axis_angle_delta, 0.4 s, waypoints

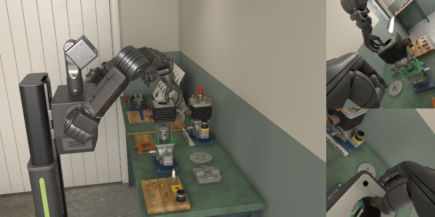R 458 14 289, -28 -4 -96, 96 3 -28, 20, tips 13 27 104, 18 59 105, 3 59 105, -10 57 102, -22 54 91. L 388 241 311, 12 -29 -95, -36 88 -31, 0, tips 18 -37 67, 14 -40 105, 5 -37 62, -9 -34 56, -19 -32 50. Base. Camera 182 -1382 776, 16 93 -34, 98 -18 -2

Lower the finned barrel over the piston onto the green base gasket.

right position: 0.0 -0.1 -2.0; rotation: 0.04 0.99 -0.09 0.6; gripper: 0.4; thumb: 0.5 4.7 -3.7; index: -0.1 -3.2 -1.4; middle: 0.2 -1.8 -0.8; ring: 0.0 -0.8 -0.2; little: 0.0 -0.1 0.0
left position: -0.1 0.0 0.0; thumb: 0.0 0.0 0.0; index: 0.0 0.0 0.0; middle: 0.0 0.0 0.0; ring: 0.0 0.0 0.0; little: 0.0 0.0 0.0
